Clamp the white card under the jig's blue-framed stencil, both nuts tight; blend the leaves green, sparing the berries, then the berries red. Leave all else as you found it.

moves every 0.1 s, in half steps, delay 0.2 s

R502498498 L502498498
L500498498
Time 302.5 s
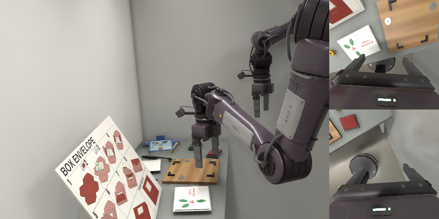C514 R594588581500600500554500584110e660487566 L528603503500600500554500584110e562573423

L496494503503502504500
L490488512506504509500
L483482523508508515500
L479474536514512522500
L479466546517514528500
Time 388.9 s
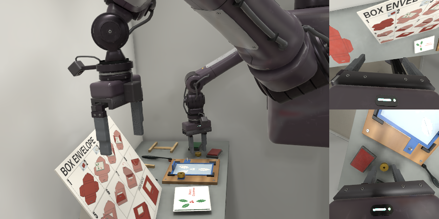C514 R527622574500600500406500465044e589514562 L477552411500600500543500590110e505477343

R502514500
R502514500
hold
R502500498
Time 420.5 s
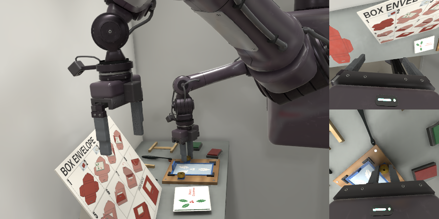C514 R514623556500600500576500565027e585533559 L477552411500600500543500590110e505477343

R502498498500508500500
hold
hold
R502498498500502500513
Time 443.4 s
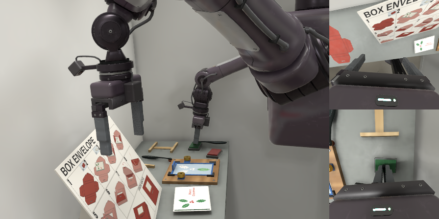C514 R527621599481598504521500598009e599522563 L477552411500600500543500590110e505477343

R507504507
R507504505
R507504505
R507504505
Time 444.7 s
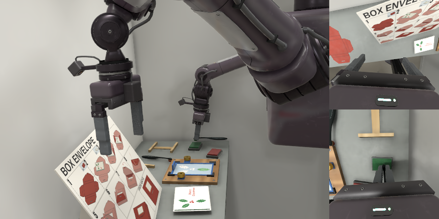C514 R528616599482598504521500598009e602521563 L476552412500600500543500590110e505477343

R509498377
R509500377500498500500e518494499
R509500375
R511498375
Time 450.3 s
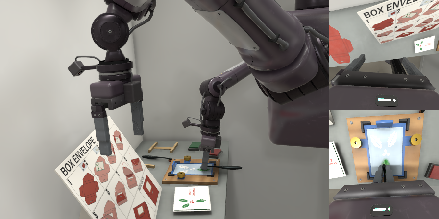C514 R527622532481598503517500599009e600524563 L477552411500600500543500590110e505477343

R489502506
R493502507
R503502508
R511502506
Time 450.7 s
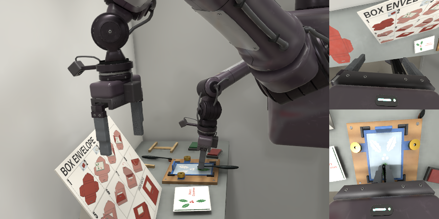C514 R525622534481598503517500599009e599524562 L477552411500600500543500590110e505477343

R517502503
R518502499
R518502497
R518502497
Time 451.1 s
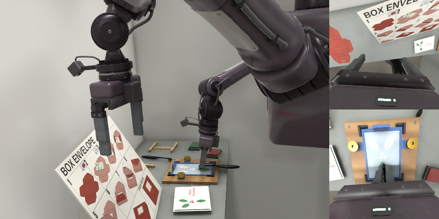C514 R527622535481598503517500599009e601524563 L476552411500600500543500590110e505477343

R517502495
R517502493
R515502492
R511502490
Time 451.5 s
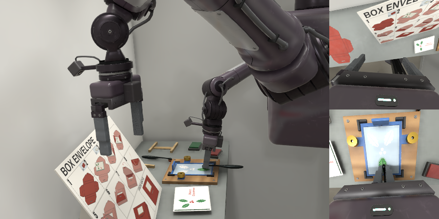C514 R530622534481598503517500599009e604524562 L476552411500600500543500590110e505477343

R501502494e488496502
R492502499
R488502502
R488502502
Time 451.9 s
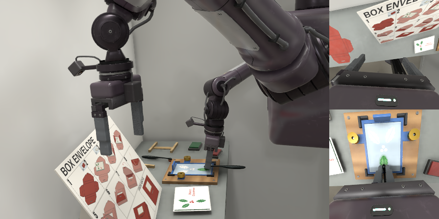C514 R530622533481598503517500599009e603523563 L477552411500600500543500590110e505477343

R486502502
R486502504
R488502504
R488502504
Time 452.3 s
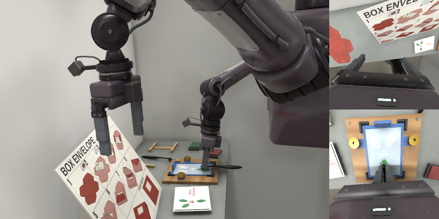C514 R527622533481598503517500599009e601523563 L477552411500600500543500590110e505477343

R492502501
hold
hold
hold
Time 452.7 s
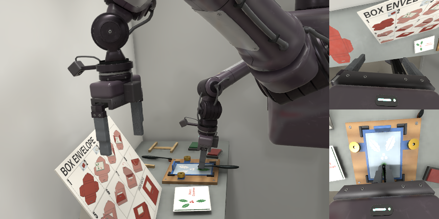C514 R525622534481598503517500599009e599524563 L476552411500600500543500590110e505477343

R500486500
R501468504
R500446526
R503440554500502500500
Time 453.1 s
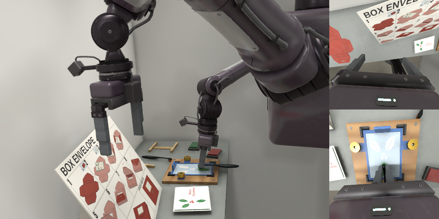C514 R525620534481598503517500599009e600523563 L476552411500600500543500590110e505477343

R504458590
R504486617500502498500
R504498627
R502500627502502500500e500490502
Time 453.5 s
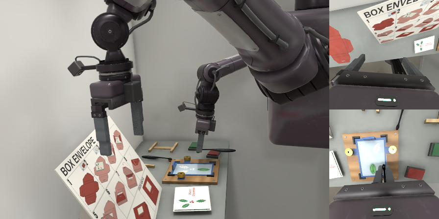C514 R526610549482598503518501598009e606520563 L477552411500600500543500590110e505477343

R502500627502502500500
R502498625502502500500
R505508619
R502520605500502500500
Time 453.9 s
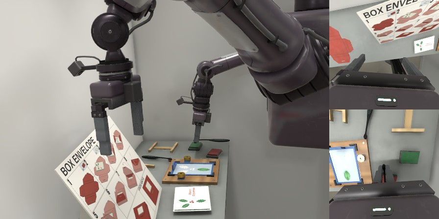C514 R526611582483598503519501598009e606519563 L476552411500600500543500590110e505477343

R502538562
R501548520502502500500
R502538502
R504518501
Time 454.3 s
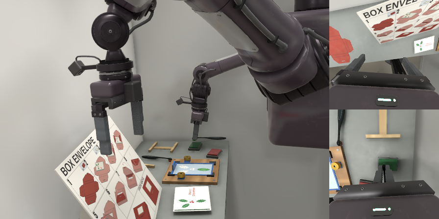C514 R526618597483598503520501598009e599522563 L476552412500600500543500590110e505477343

R505504505
R507502509
R506502511
R506502511
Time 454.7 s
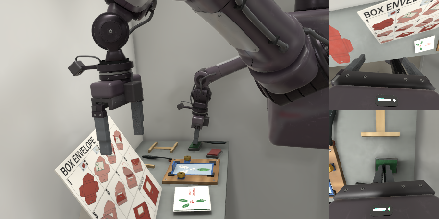C514 R526621598482598503521500598009e599522563 L477552411500600500543500590110e505477343

R506502509
R507502507
R507502505
R507502503
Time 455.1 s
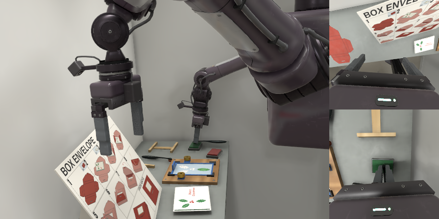C514 R527621601482598503521500598009e598523563 L477552411500600500543500590110e505477343

R504502501
hold
hold
hold
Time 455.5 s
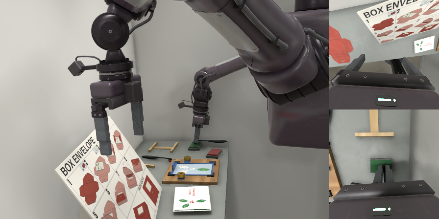C514 R527621602482598503521500598009e598523563 L477552411500600500543500590110e505477343

R504488497
R501474494
R494454477500498500500
R488446451500496500500e516478499
R477462421500494500500e508482501
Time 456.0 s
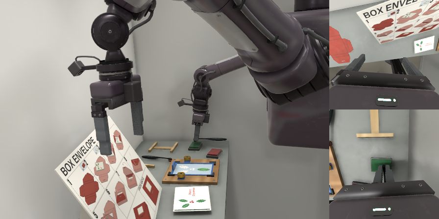C514 R527617601483598503521500598009e599522563 L476552411500600500543500590110e505477343

R470484397500492500500
R466496388500492500500
R464498388500492500500
R464500388500490500500
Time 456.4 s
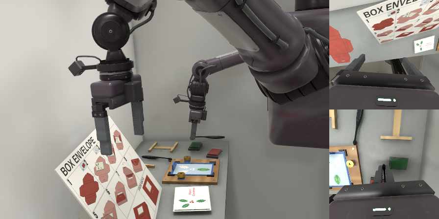C514 R522611583482598503516500599009e602519563 L477552411500600500543500590110e505477343

R466500388500490500500
R468498390500492500500e453502497
R468498390500492500500e449498496
R466498390500490500500e442504493
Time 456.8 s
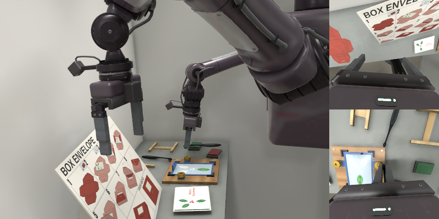C514 R514611559482598502509500600009e598520563 L477552411500600500543500590110e505477343

R467504394500490500500e433508488
R474524411e439512487
R481540434498496500500
R493542467498496500500
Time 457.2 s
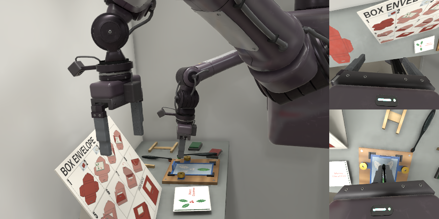C514 R506613533482598501502499600009e582521560 L476552411500600500543500590110e505477343

R498532490
R502516500
hold
hold
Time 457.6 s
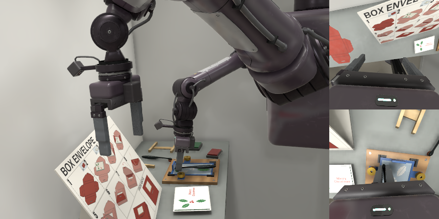C514 R504620529482598500501500600009e579525559 L476552411500600500543500590110e505477343

hold
R502500500
R502504502500500502500
R502508502
R502508500
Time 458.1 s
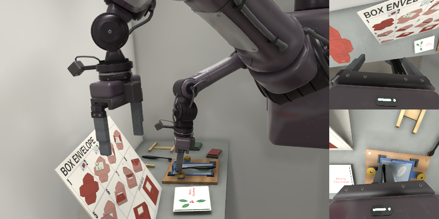C514 R504621529482598500501500600009e579525559 L476552411500600500543500590110e505477343

R506504497
R511502494
R515502496
R518502497
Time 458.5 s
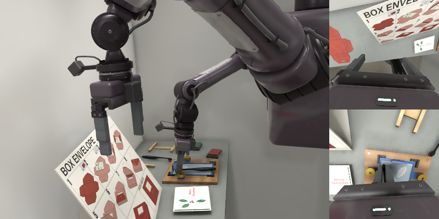C514 R505622529481598500501500600009e579525559 L477552411500600500543500590110e505477343

R518502499
R518502501
R519502503
R517502505
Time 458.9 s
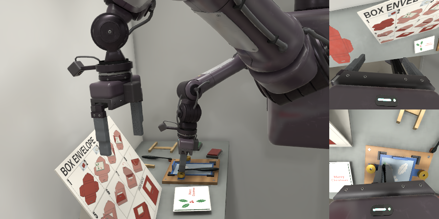C514 R508622528481598500501500600009e582525560 L476552411500600500543500590110e505477343

R515502508
R515502508
R515502508
R515502508
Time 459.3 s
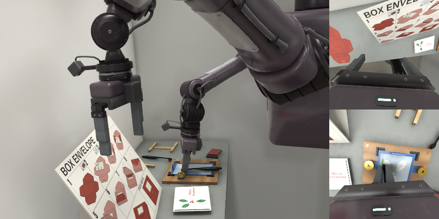C514 R510622530481598500501500600009e585525561 L476552411500600500543500590110e505477343

R514502510
R512502510
R510502513
R506502513
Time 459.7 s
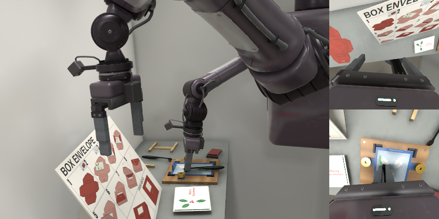C514 R513622531481598500501500600009e587525561 L476552411500600500543500590110e505477343

R500502510
R493502507
R490502504
R488502502
